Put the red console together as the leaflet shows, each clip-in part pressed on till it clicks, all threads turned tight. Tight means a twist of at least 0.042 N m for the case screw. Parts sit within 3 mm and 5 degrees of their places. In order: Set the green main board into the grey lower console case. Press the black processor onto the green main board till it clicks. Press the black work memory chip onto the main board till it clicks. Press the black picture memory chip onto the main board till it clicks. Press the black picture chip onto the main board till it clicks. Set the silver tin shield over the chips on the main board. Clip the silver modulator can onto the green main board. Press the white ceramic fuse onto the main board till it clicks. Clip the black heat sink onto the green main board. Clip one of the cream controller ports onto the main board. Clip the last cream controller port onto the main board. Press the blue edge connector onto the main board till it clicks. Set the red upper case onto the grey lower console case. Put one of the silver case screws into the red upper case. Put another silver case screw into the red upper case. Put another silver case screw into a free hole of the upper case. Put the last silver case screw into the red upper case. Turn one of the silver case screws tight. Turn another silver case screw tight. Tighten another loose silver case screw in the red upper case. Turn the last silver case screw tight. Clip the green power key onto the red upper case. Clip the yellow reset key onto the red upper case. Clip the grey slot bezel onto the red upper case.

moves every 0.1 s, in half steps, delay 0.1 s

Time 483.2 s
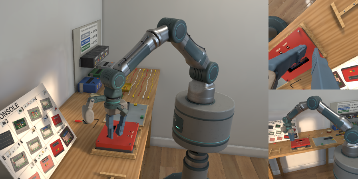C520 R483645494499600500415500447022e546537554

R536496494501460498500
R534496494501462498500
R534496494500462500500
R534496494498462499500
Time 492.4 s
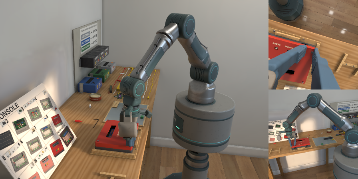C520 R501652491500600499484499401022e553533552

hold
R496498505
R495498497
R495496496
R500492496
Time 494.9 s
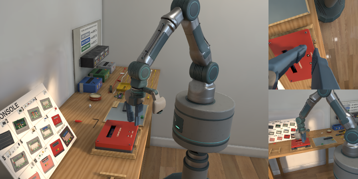C520 R508645528500600500580500440022e562515575

R513496548500460500500
R513498548503460499500
R512502545502462501500
R511506543500466500500
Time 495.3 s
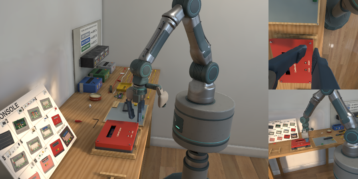C520 R511645538500600500594500466022e564512579

R510512535500474500500
R506516525500482500500
R505512513
hold
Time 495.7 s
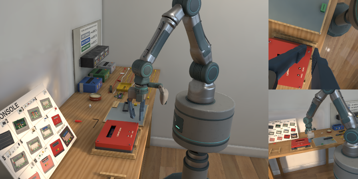C520 R512648544500600500599500483022e563512581

R502498501
hold
hold
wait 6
R499504502
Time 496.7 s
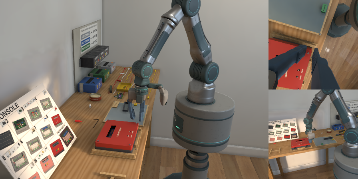C520 R512649544500600500598500483022e563512581

R495510502
R494514504
R494512504
R497506503
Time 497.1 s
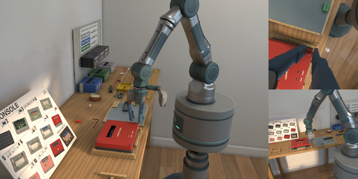C520 R511652544500600500598500483022e561513580

hold
R497498503
R490498502
R490498493
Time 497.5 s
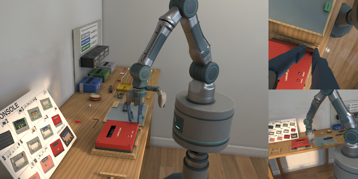C520 R509652544500600500599500483022e560514579

R491498481
R491498472
R491498472
R493498481499500502500
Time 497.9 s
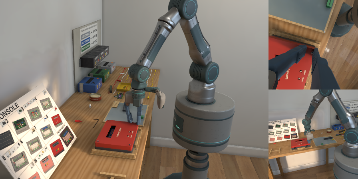C520 R509652540501600501599499483022e559515577

R494496493
hold
hold
R502496501
R507496503
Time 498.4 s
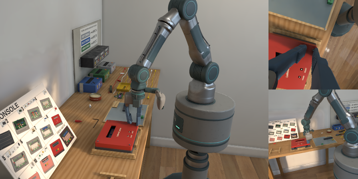C520 R508652539501600500598499483022e559516576

R511496523
R512498541
R501496536
R493498515
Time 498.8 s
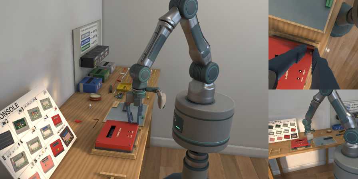C520 R510652544500600500598500483022e560514579

R491498491
R490498478
R488498468
R488498468
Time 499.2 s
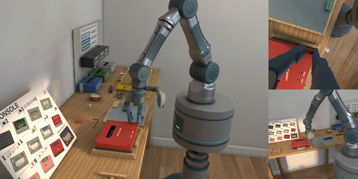C520 R509652542501600501599499483022e559515577

R495498478
R503496493
R510496522
R513498543
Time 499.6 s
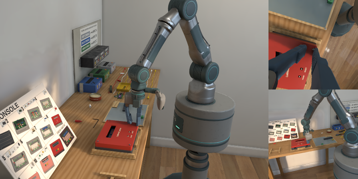C520 R509652539500600500598500483022e559515577

R505496537
R494498517
R491498491
R490498478
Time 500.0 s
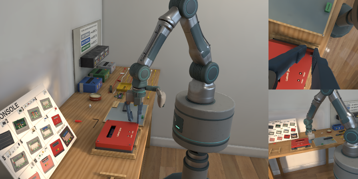C520 R509652544501600500599499483022e559514579

R487498470
R490498469
R495498478
R503496493
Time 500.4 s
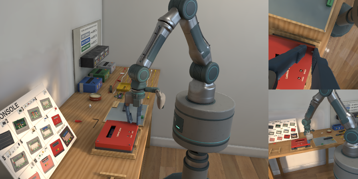C520 R508652539501600501599499483022e558516576

R510496522
R513498543
R505496537
R495498515
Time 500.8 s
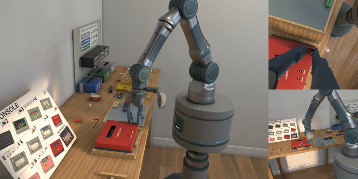C520 R510652544500600500598500483022e560514579

R491498491
R490498478
R488498468
R488498468
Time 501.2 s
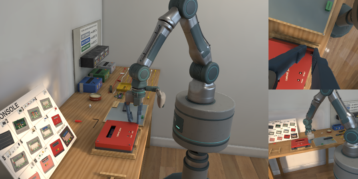C520 R509652542501600500599499483022e559515577

R495498478
R503496493
R510496522
R513498543
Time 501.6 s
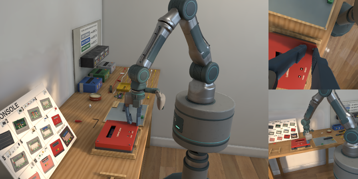C520 R509652539500600500598500483022e559515577

R502496538
R492496516
R491498491
R489498477
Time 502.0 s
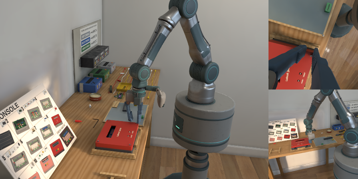C520 R509652544501600500599499483022e559514579

R486498469
R488498468
R495498473498500504500
R503496488
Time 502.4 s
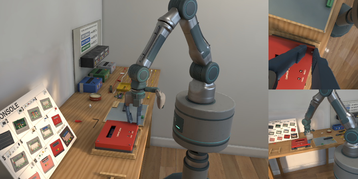C520 R509652539501600501599499483022e558516576

R509498519
R513496543
R504496539
R492498518
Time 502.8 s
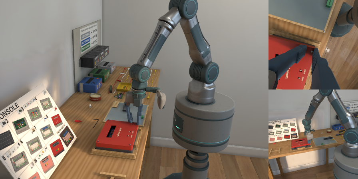C520 R510652544500600500599500483022e560514579

R488500497
R488500488
R489500482
R487500476
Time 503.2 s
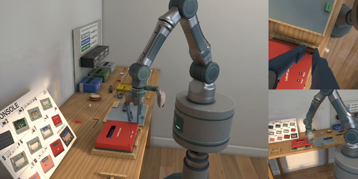C520 R509652544501600501599499483022e559515578

hold
hold
hold
hold
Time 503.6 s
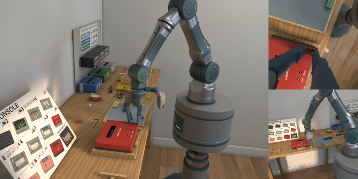C520 R509652541502600501599498483022e558515577

R498496495
R505496494
R507494494
R507492499
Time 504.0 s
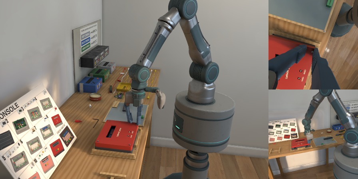C520 R509652540500600500599500483022e559515577

R504484502
R501478503500498500500
R494474504500490500500
R487474505500482500500
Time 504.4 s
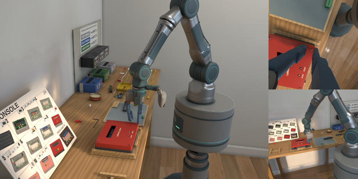C520 R509648540500600500599500486022e561513579

R479478508500472500500
R472486509500466500500
R468492512500462500500
R468494512500462500500
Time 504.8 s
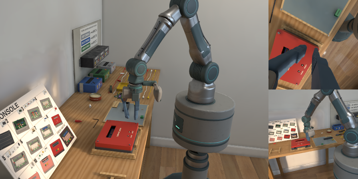C520 R503645542500600500600500510022e560514580

R470496513500462500500
R469496510499460502500
R469498510499460502500
R467496509502462501500
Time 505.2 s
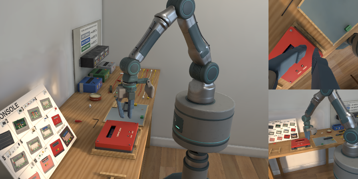C520 R496645544500600500593500538022e556515581

R469498510502462501500
R469498510500462500500
R468498512499462502500
R466496511499460502500
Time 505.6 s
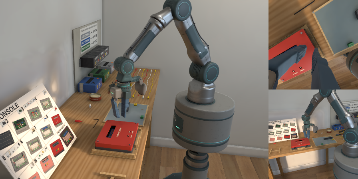C520 R489645545500600500578500562022e552517581

R469496510500460500500
R469496510500462500500
R469498510499462502500
R468498512502462501500
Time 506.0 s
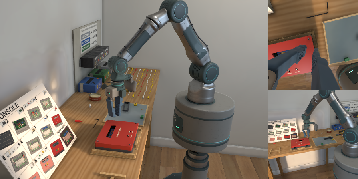C520 R482645547500600500557500582022e548520581

R468498512502462501500
R469500510500462500500
R471502511499462502500
R472506509499464502500
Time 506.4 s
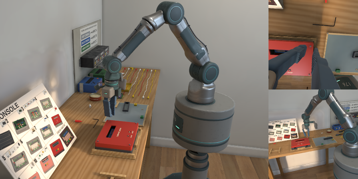C520 R475645549500600500531500595022e544523582

R479512508499472502500
R487516505500482500500
R494510504
R499502502
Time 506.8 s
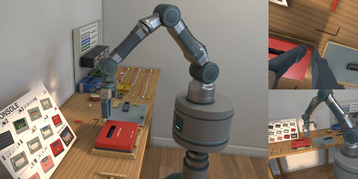C520 R472648550500600500517500599022e541525581

hold
hold
hold
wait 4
R500504500
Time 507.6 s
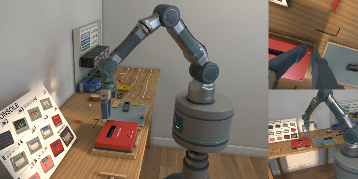C520 R472649550500600500517500598022e541525581

R499510497
R500514496
R500510496
R499504497
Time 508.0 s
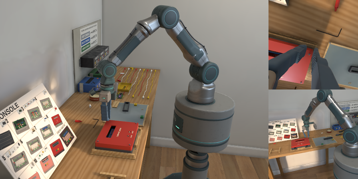C520 R471651549500600500517500598022e539527580

R501500498
R501498494
R502498490
R510498492
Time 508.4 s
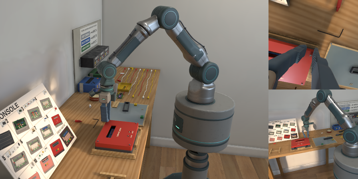C520 R471652547500600500517500599022e539528579

R523498493
R532498493
R530496492
R520496494
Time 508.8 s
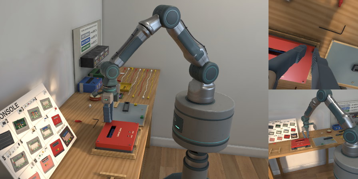C520 R476652547500600500517500598022e542525579

hold
hold
hold
R503498503
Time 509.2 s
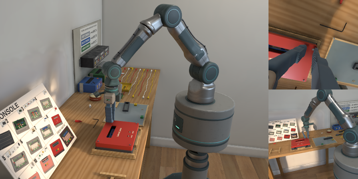C520 R477652546500600500517500598022e542525579

R500498509
R482498511
R462496511
R468498503
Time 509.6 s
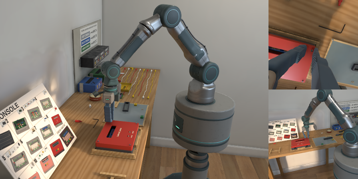C520 R473652548500600500517500599022e540527580

R488498492
R511496490
R527496490
R534496489
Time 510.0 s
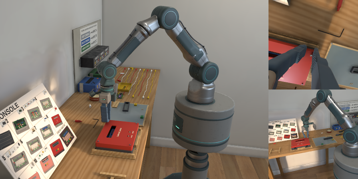C520 R473652547500600501517499599022e540527579

R533496491
R523498498
R509498504
R482498511
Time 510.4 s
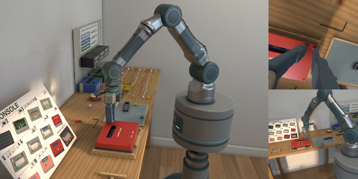C520 R477652547500600500517500599022e542525579

R458496514
R465498504
R487498494
R513496491
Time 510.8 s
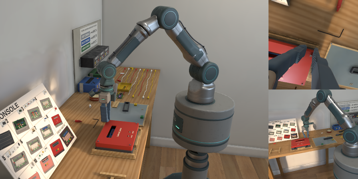C520 R471652547500600500517500599022e539528579

R527496490
R534496489
R533498491
R523498498
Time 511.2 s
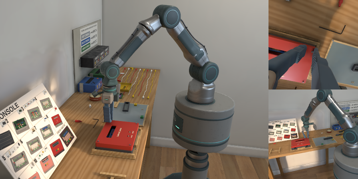C520 R476652547500600500517500598022e542525579

R509498504
R482496511
R459496512
R465498504
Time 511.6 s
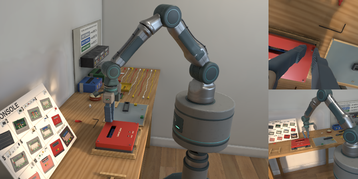C520 R473651548500600500517500599022e540527580

R487500494
R512496492
R527496490
R534498489
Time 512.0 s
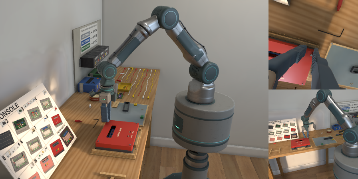C520 R473652547500600500517500599022e540527579

R533498491
R523496498
R509496504
R482498511
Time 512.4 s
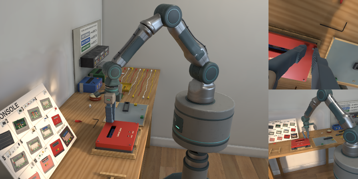C520 R477652547500600500517500598022e543525579

R459498512
R465498504
R488498492
R511496490
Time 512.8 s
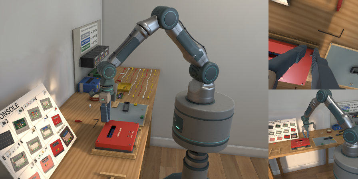C520 R471652547501600500517500599022e539528579

R525496489
R535498487
R534498489
R524496496
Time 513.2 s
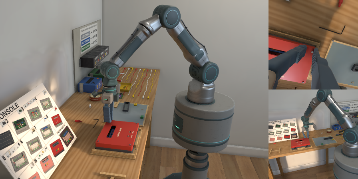C520 R476652547500600501517499598022e542526579

R509496504
R482498511
R459498512
R466498502
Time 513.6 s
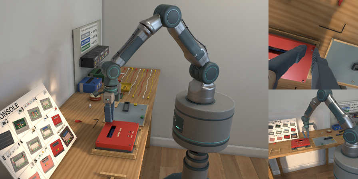C520 R473652548500600500517500599022e540527580

R486498491
R507496490
R516496490
R521496488
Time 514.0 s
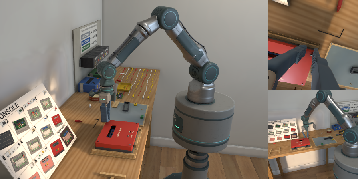C520 R472652547500600501517499599022e540527579

R523498489
R520498490
hold
hold
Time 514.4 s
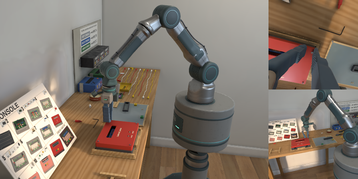C520 R474652547500600501517499598022e541526579

hold
R507498499
R508498506
R505496509
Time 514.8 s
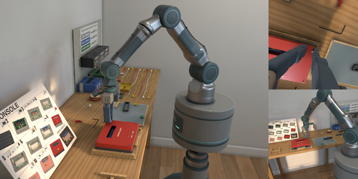C520 R475652547500600501517499598022e541526579

R503492508
R503484503
R503478503
R506474505504508500500
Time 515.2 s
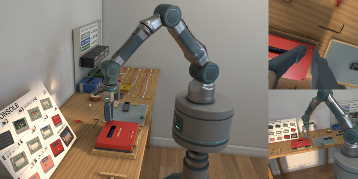C520 R475649548500600500517500599022e542524580

R511476510507516499505
R515482511510524498500
R517486515515530496500
R519490516517534497500
